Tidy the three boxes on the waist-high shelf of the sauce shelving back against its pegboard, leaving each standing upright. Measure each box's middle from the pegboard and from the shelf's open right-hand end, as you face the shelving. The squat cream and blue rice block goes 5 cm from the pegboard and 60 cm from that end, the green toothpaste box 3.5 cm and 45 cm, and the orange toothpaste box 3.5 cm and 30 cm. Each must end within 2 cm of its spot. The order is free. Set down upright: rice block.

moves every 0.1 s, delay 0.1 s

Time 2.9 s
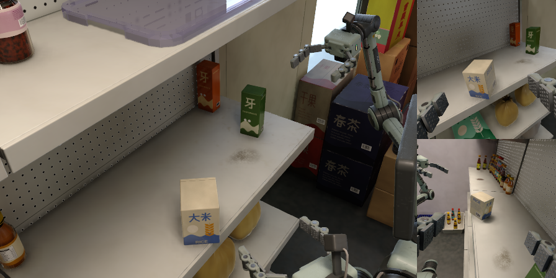C537 R566624486429526435434507575116e642687526 L527641366456523587589496546116e524704292

hold
R499502501500502499500
R498504502501505499500
R497508504502509498500
R496512506502513496500
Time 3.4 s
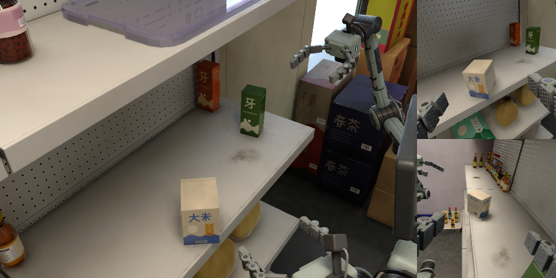C537 R566625486425528439439507579116e643687526 L527641366456523587589496546116e524704292

R495514508502516495500
R495515508502517495500
R495515508502518496500
R495516508503518496500
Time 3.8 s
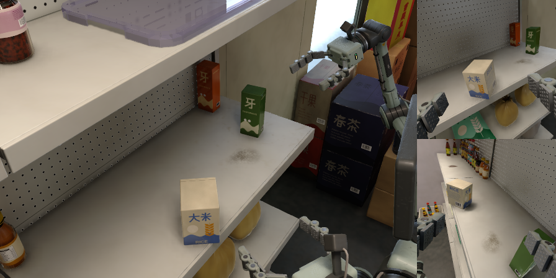C537 R563633490414536463464508593116e653686526 L527641366456523587589496546116e524704292

R495515508503517497500
R495515508502517497500
R495515508502518497500
R495515508502518498500
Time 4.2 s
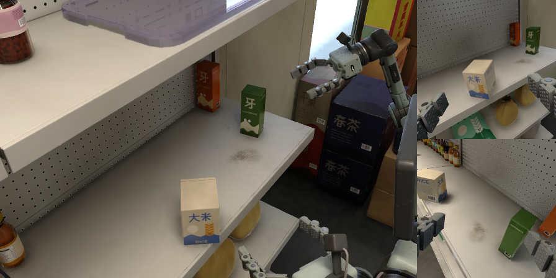C537 R561639493410541486487506599116e658684526 L527641366456523587589496546116e524704292

R495515508502518498500
R496515508502518498500
R496515508502517499500
R495515508502517499500
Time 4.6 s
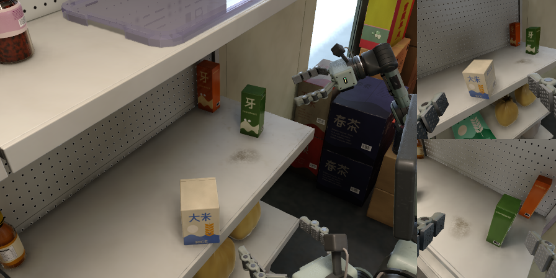C537 R559646498411543515518503598116e659681526 L527641366456523587589496546116e524704292

R495514508502517499500
R496513507502516500500
R497510505501513500500
R498506503501508500500
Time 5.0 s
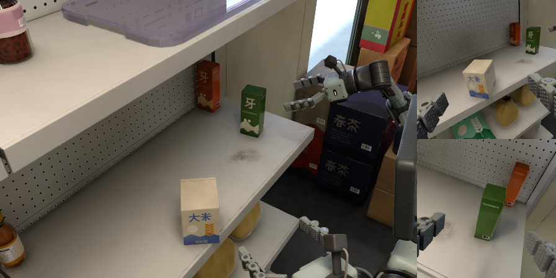C537 R557652501417543537541501591116e653679526 L527641366456523587589496546116e524704292

R499503502501504500500
hold
hold
R499501500
R493504503
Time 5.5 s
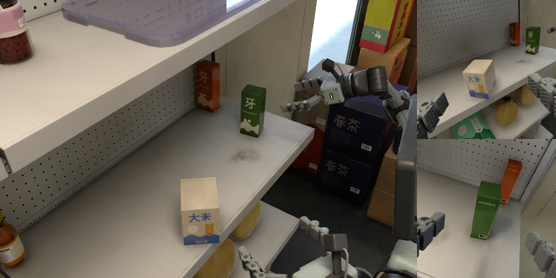C537 R557653501419542540544500590116e652679526 L527641366456523587589496546116e524704292

R486508507
R477512511
R471515513500499500500
R469516515
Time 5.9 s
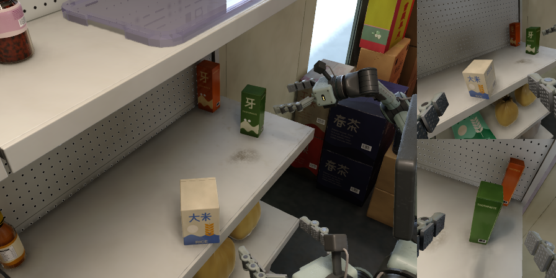C537 R551656504419542540544500590116e650681526 L527641366456523587589496546116e524704292

R469516515
R472514513
R476513511
R484509508
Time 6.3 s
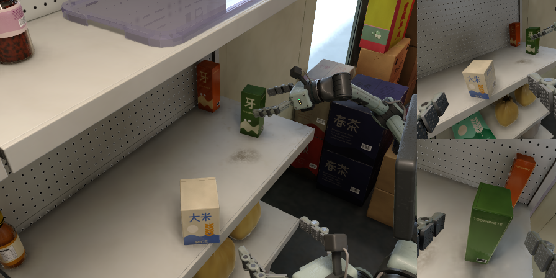C537 R537663510419543539543500590116e644686526 L527641366456523587589496546116e524704292

R491505505
R496501502
hold
hold
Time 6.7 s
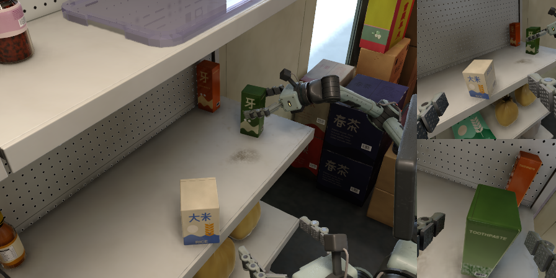C537 R532665513419542539543500590116e642687526 L527641366456523587589496546116e524704292

R500500500500500500460
R500500500500500500460
R500500500500500500460
hold
R500500500500500500460
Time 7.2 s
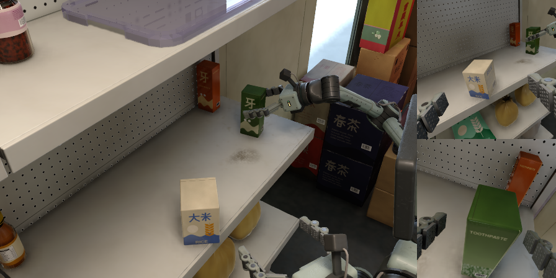C537 R532665513418542539543500590109e642687526 L527641366456523587589496546116e524704292

R500500500500500500460
R500500500500500500460
R500500500500500500460
R500500500500500500460
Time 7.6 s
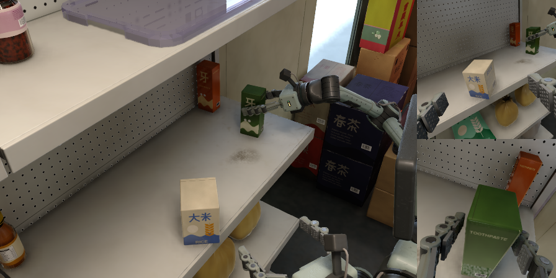C537 R532665513418542539543500590056e642687526 L527641366456523587589496546116e524704292

R500500500500500500460
R500500500500500500490
R500500500500500500490
R500500500500500500490
R497496499
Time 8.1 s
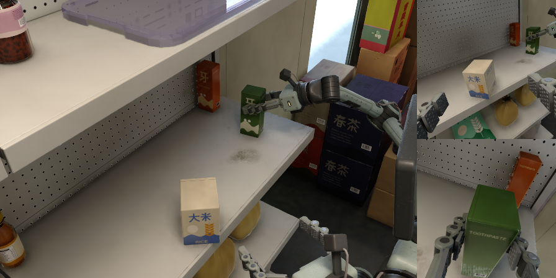C537 R532665513418542539543500590048e642687526 L527641366456523587589496546116e524704292

R491492496
R479490491500501500500
R468491486e463490493
R460494483500502501500e457488489
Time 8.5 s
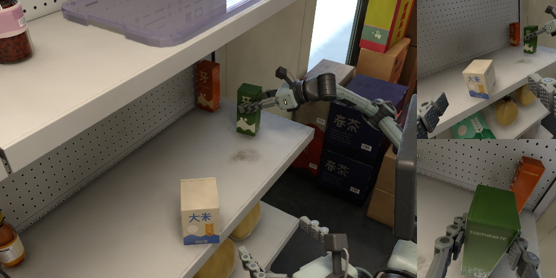C537 R527663511419543540544500590048e635685525 L527641366456523587589496546116e524704292

R457495481500503501500e455488486
R456497480500504501500
R456498480501504501500
R456498480501503501500
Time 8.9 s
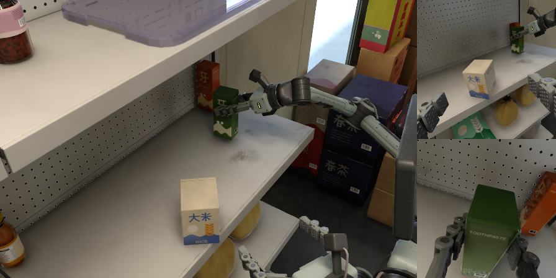C537 R509661504421543543548500588048e615680519 L527641366456523587589496546116e524704292

R456499480500503501500
R456499480500503501500
R456499480500503501500
R456499480500504501500
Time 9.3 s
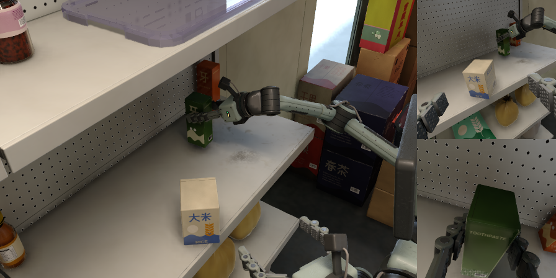C537 R489661495423543548553500585048e597676508 L527641366456523587589496546116e524704292

R456500480501504501500
R456500480501503501500
R456500481500503501500e473484459
R456500482e477480457
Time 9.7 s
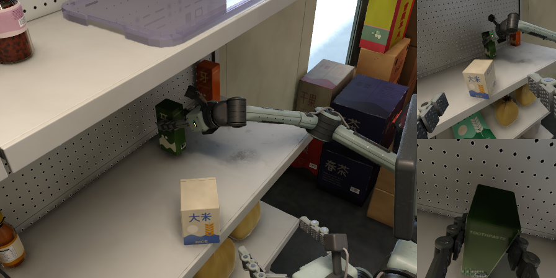C537 R469661487426543553558499582048e581672492 L527641366456523587589496546116e524704292

R457499483e479482454
R461499487e482486454
R467498491
R478498497
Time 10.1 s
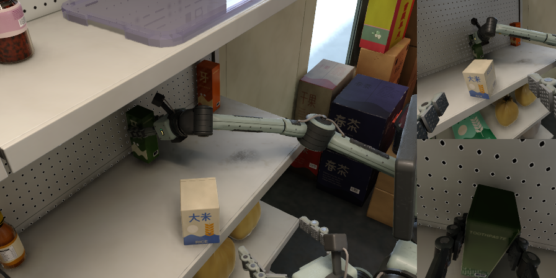C537 R448661479428543554560500580048e569663465 L527641366456523587589496546116e524704292

R487499501
R494499502
hold
hold
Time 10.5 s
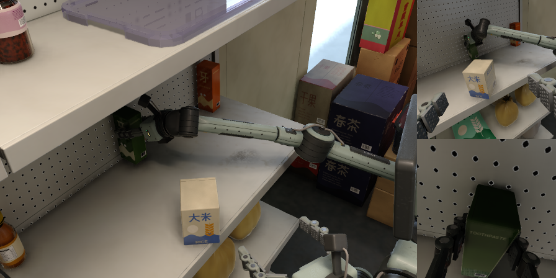C537 R443661479427543553559500581048e568662459 L527641366456523587589496546116e524704292

hold
hold
hold
R500506500
R500511500
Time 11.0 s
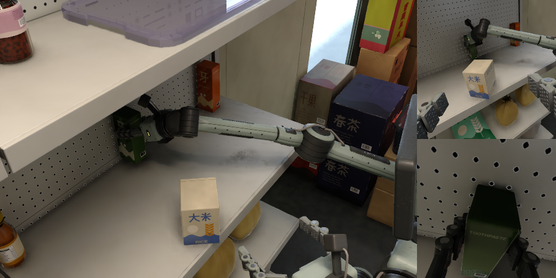C537 R443661479427542553559500581048e568662459 L527641366456523587589496546116e524704292

R500511500
R500508500
hold
hold
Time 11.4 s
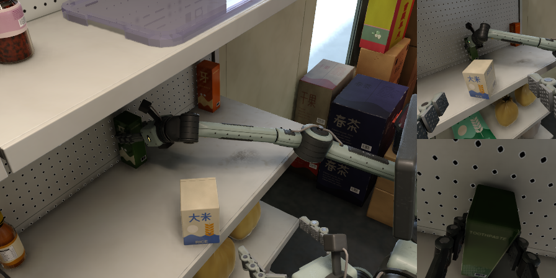C537 R443665479427542554559500581048e568665462 L527641366456523587589496546116e524704292

hold
R500502500500500500540
R500502500500500500540
R500503501500500500540
R500503501500500500540
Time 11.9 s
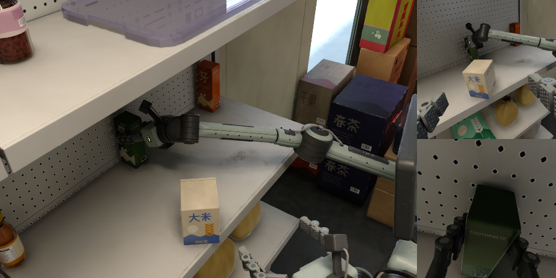C537 R443665479427542553559500581049e568665463 L527641366456523587589496546116e524704292

R500501501500500500540
R500499499500500500540
R500499499500500500540
R500500500500500500529
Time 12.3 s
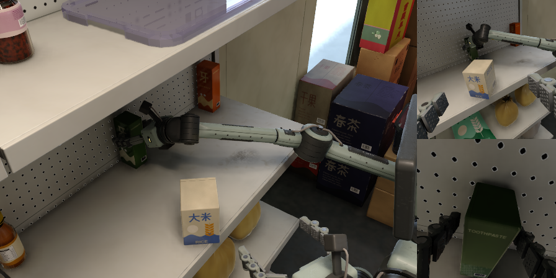C537 R443666479427542554559500581090e568665463 L527641366456523587589496546116e524704292

hold
hold
hold
hold
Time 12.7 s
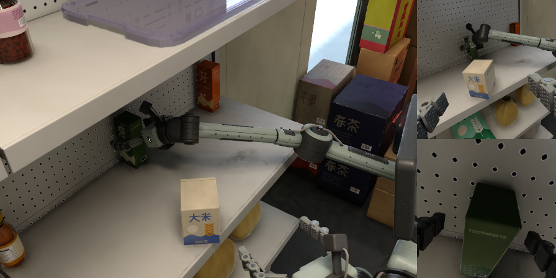C537 R443666479427542554559500581116e568665463 L527641366456523587589496546116e524704292

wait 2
R507497495 L497505502503500500500
R516493490e507493518 L492512504507501500500
R527488485 L486519508511502501500
R537484480 L480525513514503501500
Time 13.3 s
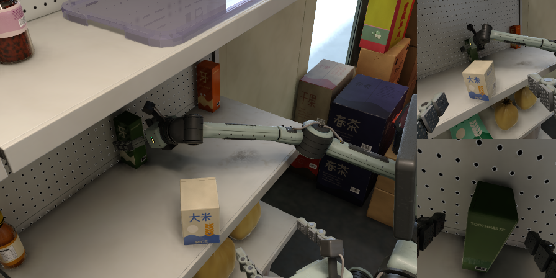C537 R448664476427542554559500581116e571663471 L525645368457516589589493545116e521717300

R543481482 L475526518516504501500
R546482487 L472525522515504501500
R548482495499500498500 L469519527511505500500
R548482503498500497500 L467512531505506500500
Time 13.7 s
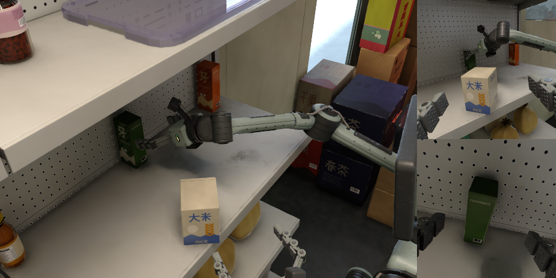C537 R464657469426541553559500581116e577659481 L515655375462497592592486537116e524741320

R547484513498500497500 L469505530496507500500
R544486522498500497500 L474499526489507500500e483476489
R540489531498500497500 L482495519485507501500e478463480
R536492536498500497500 L487496513483506501500e479459476
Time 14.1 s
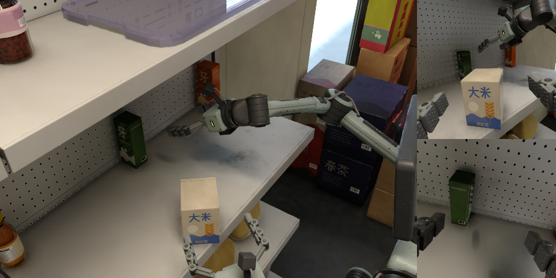C537 R485650474427544552558500582116e589656494 L502658388473499596595486527116e523743326

R532494541498499497500 L490497509483505500500
R529495544498499497500 L492497506484505500500
R526496546498500497500 L494497504484505500500
R523497546499500497500 L495499502483505500500
